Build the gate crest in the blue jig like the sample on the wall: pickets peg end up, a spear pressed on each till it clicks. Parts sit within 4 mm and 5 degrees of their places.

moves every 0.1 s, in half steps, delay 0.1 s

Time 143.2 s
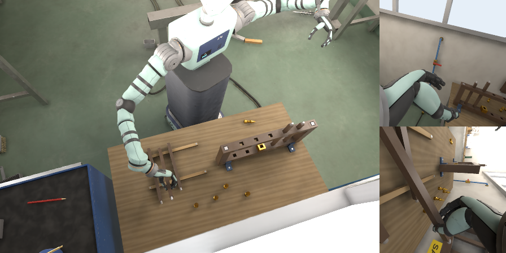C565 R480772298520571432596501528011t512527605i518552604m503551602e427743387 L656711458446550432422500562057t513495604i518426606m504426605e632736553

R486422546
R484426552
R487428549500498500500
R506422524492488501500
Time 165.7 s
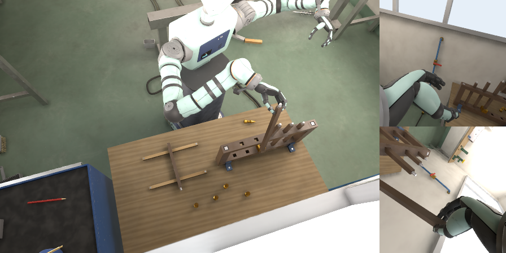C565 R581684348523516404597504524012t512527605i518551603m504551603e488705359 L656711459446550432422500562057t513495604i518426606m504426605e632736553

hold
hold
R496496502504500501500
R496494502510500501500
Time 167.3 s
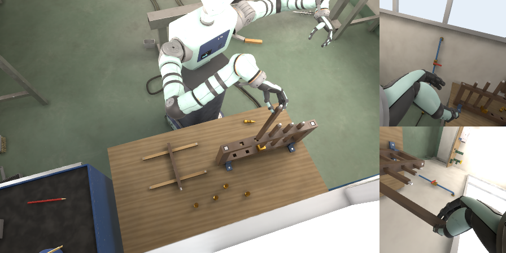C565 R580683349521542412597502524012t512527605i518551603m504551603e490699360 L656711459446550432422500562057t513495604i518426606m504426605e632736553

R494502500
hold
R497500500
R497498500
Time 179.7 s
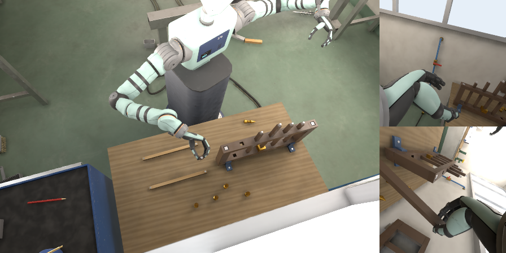C565 R517729321525535410597495525011t511526605i519550603m503550602e422734389 L656711459446550432422500562057t513495604i518426606m504426605e632736553

R568420516478498495500
R572426520477498496500
R575432523479498497500
R579436528482500500500e583500447
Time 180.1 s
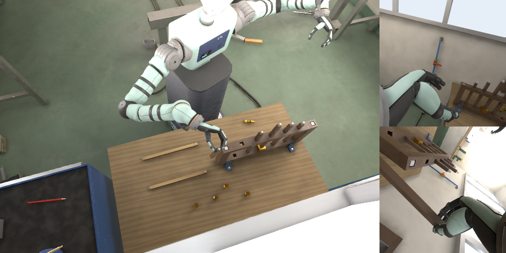C565 R533712324527518405596496526011t511526605i519550603m503550602e434734378 L656711459446550432422500562057t513495604i518426606m504426605e632736553

R579438534485502503500e593494448
R578436538487500502500e594480452
R570432544495500503500e595464457
R563428549502502504500
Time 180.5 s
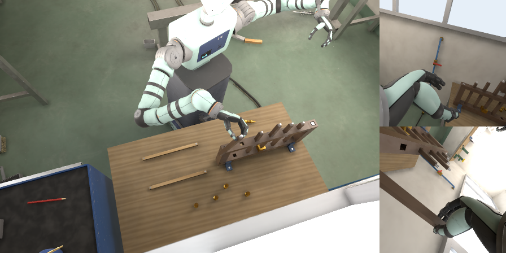C565 R550699331525509404597501525012t509526605i519549602m503551603e453732366 L656711458446550432422500562057t513495604i518426606m504426605e632736553

R554432554509502505500m500495498
R544446553515502505500
R527476539513502503500i499494498m500497499
R512504523509500502500t500512497
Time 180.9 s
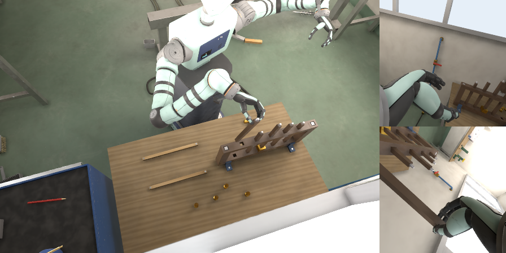C565 R562687341522517404597503523011t511526605i519550603m503550602e472719360 L656711459446550432422500562057t513495604i518426606m504426605e632736553

R501510511
hold
hold
R497496500
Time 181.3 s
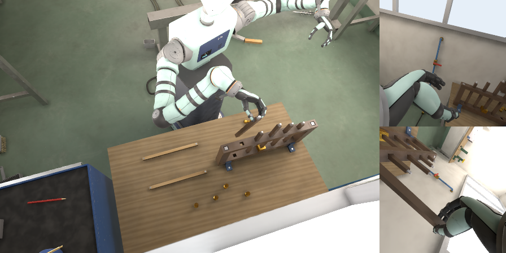C565 R563689344522520405597503523012t510526605i518550603m503551603e475718359 L656711459446550432422500562057t513495604i518426606m504426605e632736553

hold
R497498500497500497500
R497500500492502493500
R497502500488502492500
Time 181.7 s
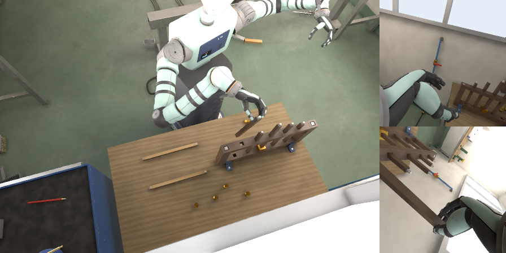C565 R563689343523518404597502523012t510526605i518550603m503551603e475719359 L656711459446550432422500562057t513495604i518426606m504426605e632736553

R497502500488502492500
R497500500488502492500
R497502500487504491500
R497502503487502491500
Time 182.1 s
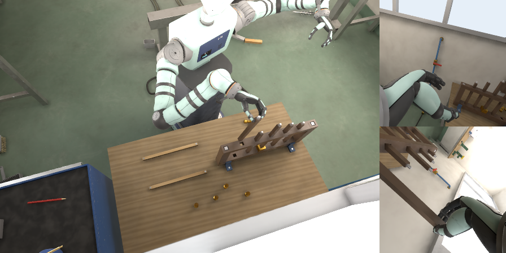C565 R563689343522508403598498521012t510526605i518549603m503551603e475723360 L656711459446550432422500562057t513495604i518426606m504426605e632736553

R497500503490502494500
R497500500
R497502500497500497500
R497502500498500499500
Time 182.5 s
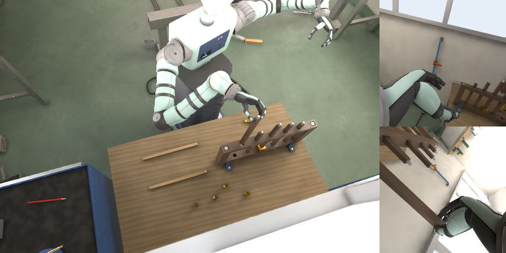C565 R563690343520501402598496520012t510526605i518549603m503551603e474727360 L656711459446550432422500562057t513495604i518426606m504426605e632736553

R497502500
R496502502
R496502502
hold
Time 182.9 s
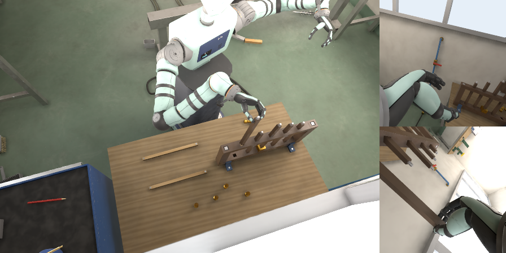C565 R563691343520500402598496520012t510526605i518549603m503551603e474728361 L656711459446550432422500562057t513495604i518426606m504426605e632736553

hold
hold
hold
hold
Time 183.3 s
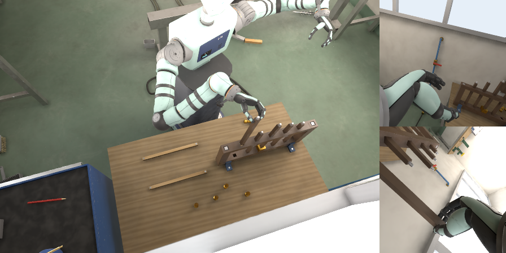C565 R563691343520501402598496520012t510526605i518549603m503551603e474728361 L656711459446550432422500562057t513495604i518426606m504426605e632736553

R496498502
hold
hold
hold
R499498502
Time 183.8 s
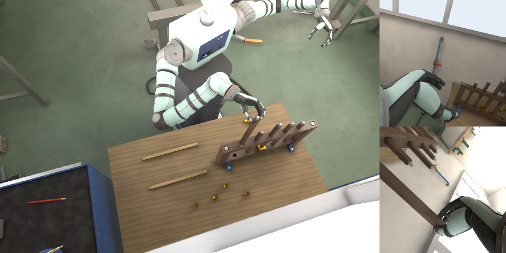C565 R563691343520501402598496520012t510526605i518549603m503551603e474728361 L656711459446550432422500562057t513495604i518426606m504426605e632736553

R500498503
R500500506
R499504504
R499508502
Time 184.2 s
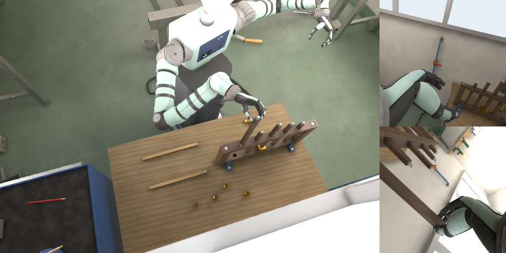C565 R564692344520501402598496520012t510526605i518549603m503551603e474728361 L656711459446550432422500562057t513495604i518426606m504426605e632736553

R497510500
R497508500
R496504502
hold
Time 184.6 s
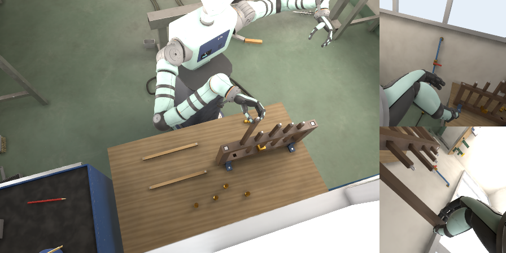C565 R564694344520500402598496520012t510526605i518549603m503551603e474730361 L656711459446550432422500562057t513495604i518426606m504426605e632736553

hold
hold
R496512499
R496530499
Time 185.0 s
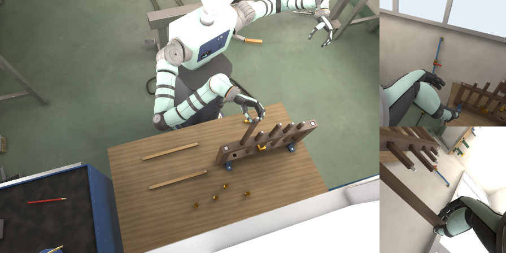C565 R564695344520500402598496520012t510526605i518549603m503551603e474730361 L656711459446550432422500562057t513495604i518426606m504426605e632736553

R494546498
R494558498
R494566498
R494570498
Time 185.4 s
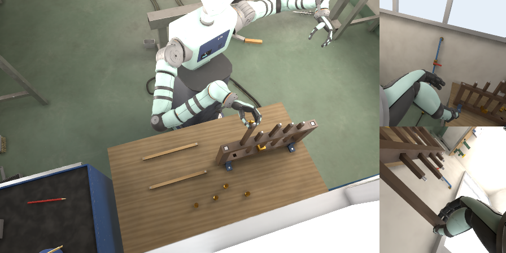C565 R563707343520500402598496520012t510526605i518549603m503551603e470737363 L656711459446550432422500562057t513495604i518426606m504426605e632736553

R496576499
R497580500
R497576500
R496570502
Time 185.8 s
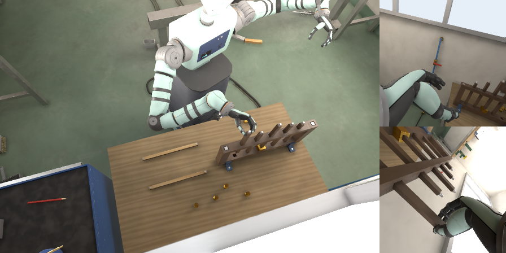C565 R563724343520500402598496520012t510526605i518549603m503551603e465748368 L656711459446550432422500562057t513495604i518426606m504426605e632736553

R496554502
R499536502
R499516502
hold
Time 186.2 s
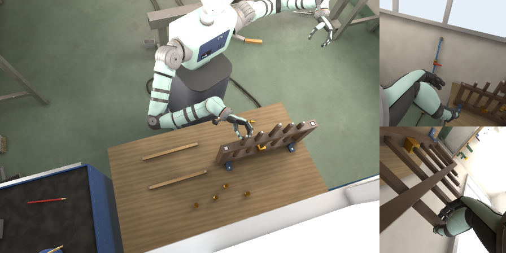C565 R563735343520500402598495520011t510526605i518549603m503551603e463755373 L656711459446550432422500562057t513495604i518426606m504426605e632736553

R497498500
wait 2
R497496500501500498500
R496498499
R496498499501500498500
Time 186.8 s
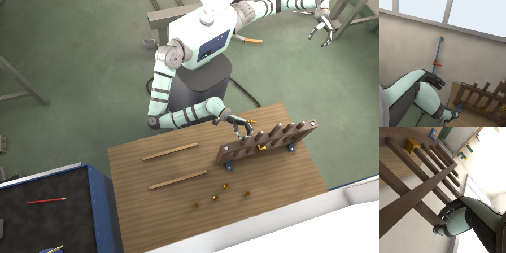C565 R563735343520501402598495520011t510526605i518549603m503551603e462756374 L656711459446550432422500562057t513495604i518426606m504426605e632736553

hold
hold
R496502502
R497506503498500499500
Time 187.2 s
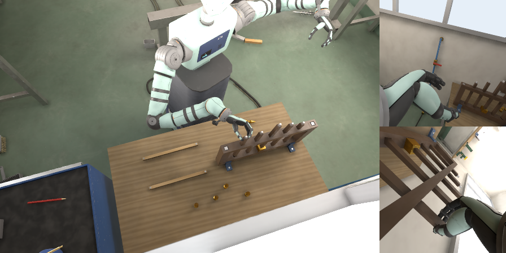C565 R563736343520501402598494520011t510526605i518549603m503551603e462756374 L656711459446550432422500562057t513495604i518426606m504426605e632736553

R497510503
R497514500
R497524500
R496530502
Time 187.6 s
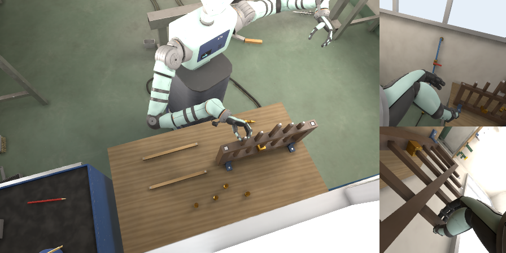C565 R563739343520501402598494520012t510526605i518549603m503551603e462757375 L656711459446550432422500562057t513495604i518426606m504426605e632736553

R496528502
R497520500
R497508500
hold
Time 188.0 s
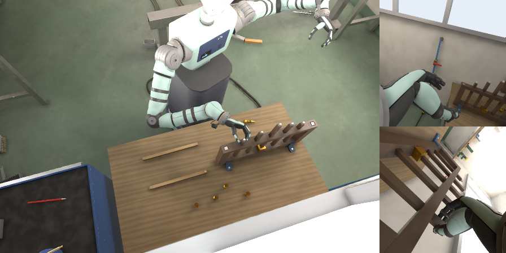C565 R563745343520501402598494520011t510526605i518549603m503551603e460761378 L656711459446550432422500562057t513495604i518426606m504426605e632736553

hold
R497498503t500506499i500497499m500498499
Rt501500500i500499500m500499500
R497498503t500499500i500501500m500501500
R495498506t500499500i500502500m500502500
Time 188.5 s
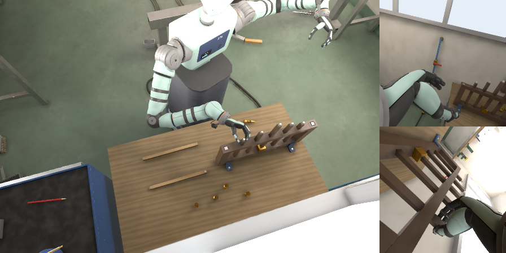C565 R563745343520501402598494520013t510524606i518550603m503551603e460761378 L656711459446550432422500562057t513495604i518426606m504426605e632736553

R493496515t500499499i500503500m500503500
R493492526t500498499i500503500m500503500
R492480540502502501500t501490499i500511502m500510501
R492464543503506503500t502491500i500511502m500510502
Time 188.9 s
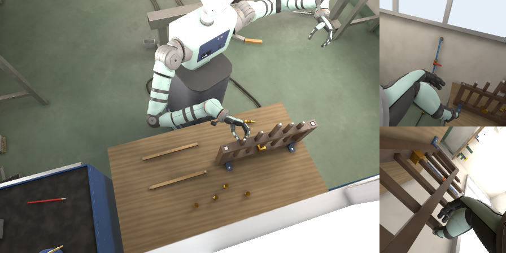C565 R562744348520501402598494520018t510523605i518553603m503554603e460762379 L656711459446550432422500562057t513495604i518426606m504426605e632736553

R501438508509514505500t502494500m501507502e554490480
R507418467516518509500m501502501e575468462
R494422439523518510500i499500500e558456460
R475442425528516508500t501500499
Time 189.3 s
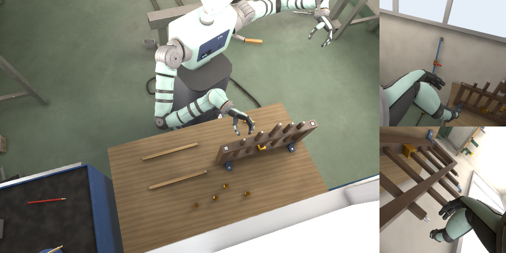C565 R562731346510511401600498510035t512515605i518563605m504563605e471760375 L656711459446550432422500562057t513495604i518426606m504426605e632736553

R452476421529510506500
R436508424530504505500
R431532430529502504500
R433548437524502502500
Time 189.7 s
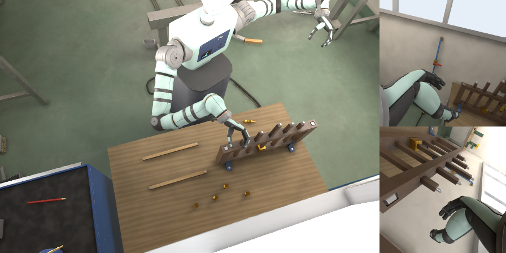C565 R551729329503533405600502503034t513516604i517562605m504562605e468751370 L656711459446550432422500562057t513495604i518426606m504426605e632736553

R439558442521500500500
R443566443520500499500
R445570447518502500500e454510523
R445572450517502499500e461512524
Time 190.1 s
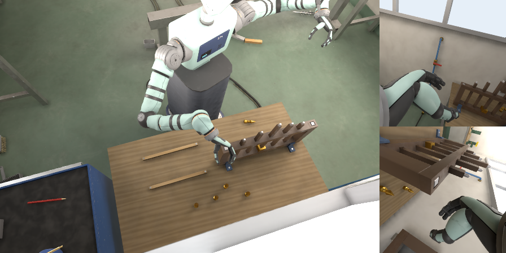C565 R538743317502547412600501503034t513516604i517562605m504562605e453750373 L656711459446550432422500562057t513495604i518426606m504426605e632736553

R444572452514500499500e462508523
R443572453511500499500
R444574455511502499500
R445574453510502501500
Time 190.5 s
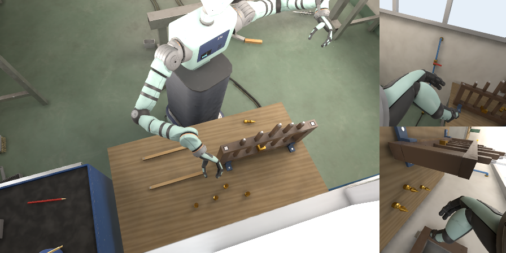C565 R526760306503557418600500503034t513516604i517562605m504562605e444752379 L656711459446550432422500562057t513495604i518426606m504426605e632736553

R448574453510500501500
R451574453510500501500
R460572455507500501500
R469564460504500501500e520514496
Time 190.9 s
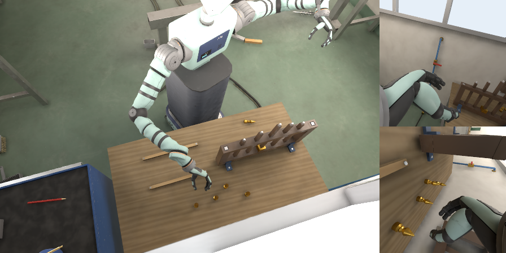C565 R515778295502563422600500503034t513516604i517562605m504562605e441751380 L656711459446550432422500562057t513495604i518426606m504426605e632736553

R482548469
R491532479
R497516492
hold
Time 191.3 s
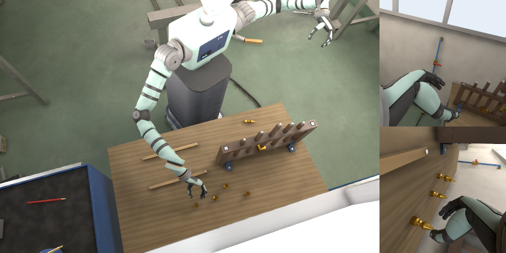C565 R512788289502564423600500503034t513516604i517562605m504562605e445753379 L656711458446550432422500562057t513495604i518426606m504426605e632736553

hold
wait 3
R500496500
R502496501
hold
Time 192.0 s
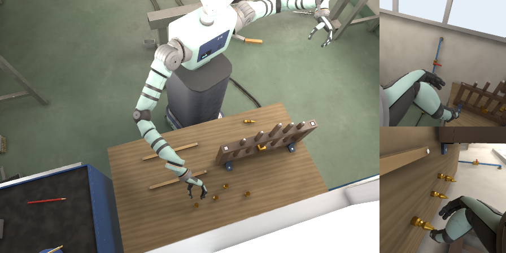C565 R512788289502564423600500503034t513516604i517562605m504562605e446754379 L656711459446550432422500562057t513495604i518426606m504426605e632736553

hold
hold
R500512494501500498500
R499530486
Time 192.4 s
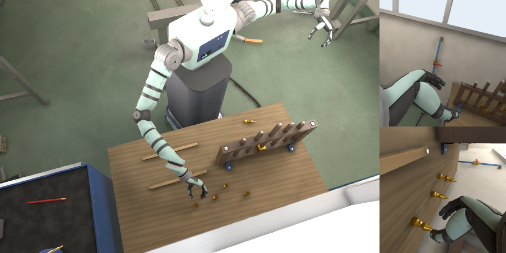C565 R512788289502564423600500503034t513516604i517562605m504562605e446754379 L656711459446550432422500562057t513495604i518426606m504426605e632736553

R497542479
R498544475500502500500
R498536475
R500524479
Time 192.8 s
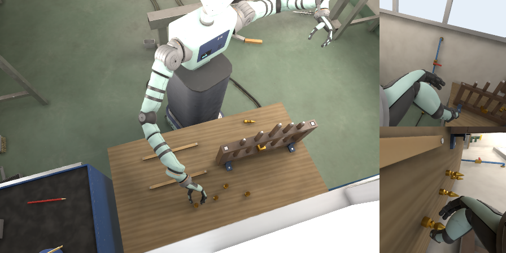C565 R512798284502564424600499502034t513516604i517562605m504562605e452757378 L656711459446550432422500562057t513495604i518426606m504426605e632736553

R499510489
hold
hold
hold
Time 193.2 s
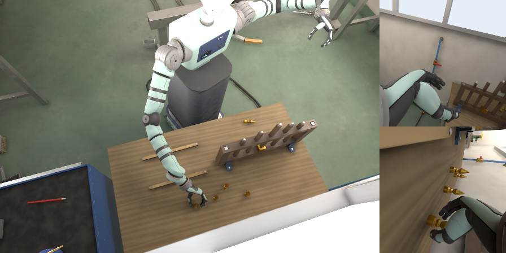C565 R512800281502564423600500502034t513516604i517562605m504562605e457758377 L656711459446550432422500562057t513495604i518426606m504426605e632736553

hold
Rt501507501i501496501m499496501
Rt500508500i502493499m500492498
Rt500509500i501493499m500492498
Rt500510499i500492498m500492497
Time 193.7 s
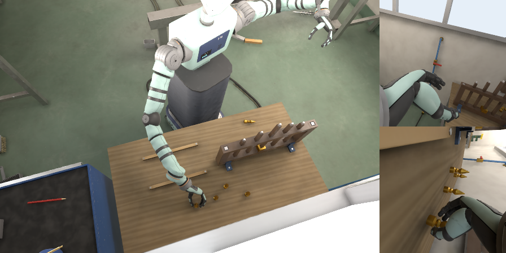C565 R512800281502564423600500502024t513521604i519558605m503557604e457758377 L656711459446550432422500562057t513495604i518426606m504426605e632736553

Rt501509499i499494499m500493498
Rt501510499i500494499m500493498
Rt500512498i500494499m500493497
Rt500513497i500494499
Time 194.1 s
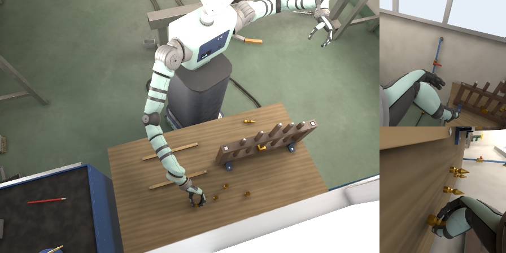C565 R512800281502564423600500502016t513524605i519553604m503553603e456758377 L656711459446550432422500562057t513495604i518426606m504426605e632736553

Rt499514497
R499498502t498514496m501494497
hold
hold
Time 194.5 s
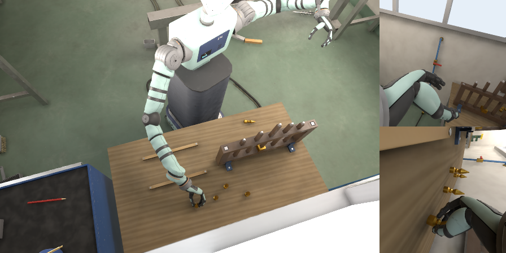C565 R512800282502564423600500502015t512525605i519553605m503553603e456758377 L656711459446550432422500562057t513495604i518426606m504426605e632736553

R499480502
R499462502
R502444504
R509428511
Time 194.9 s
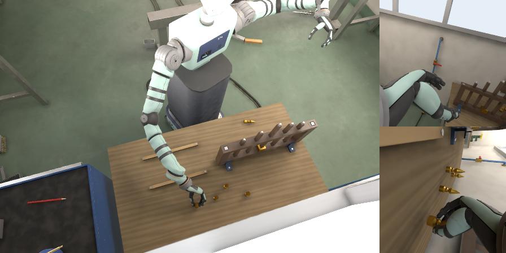C565 R513795282502564423600500502015t511525605i519553605m503553603e455756376 L656711458446550432422500562057t513495604i518426606m504426605e632736553

R526422525
R541420538
R550424549502500501500
R555430555
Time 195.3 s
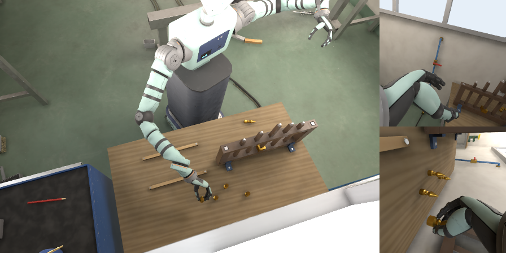C565 R520779288501564423600500502015t511525605i519553605m503553603e450750375 L656711459446550432422500562057t513495604i518426606m504426605e632736553

R554432557
R553430558500500500500e515496492
R551430557
R548430557502500501500
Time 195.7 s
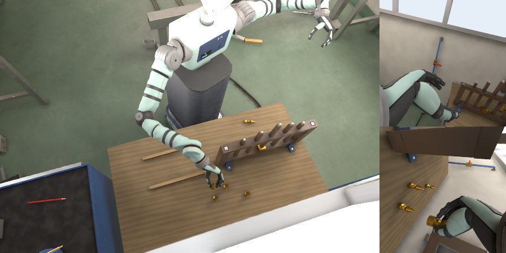C565 R532764300500564423600501502015t511525605i519553605m503553603e450748373 L656711459446550432422500562057t513495604i518426606m504426605e632736553

R548428557503500503500
R548428560503500503500
R548430560505498504500
R547430559507498504500
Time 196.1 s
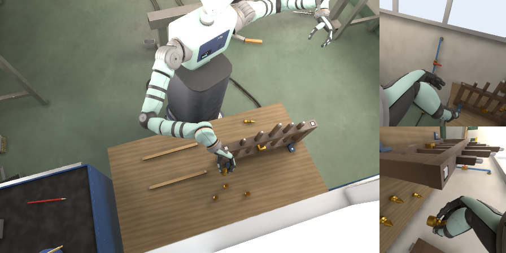C565 R543749313499566425600503501015t511525605i519553605m503553603e456744369 L656711459446550432422500562057t513495604i518426606m504426605e632736553

R547430562509498502500
R545432565509498502500
R545436568507496501500
R542442571508494499500
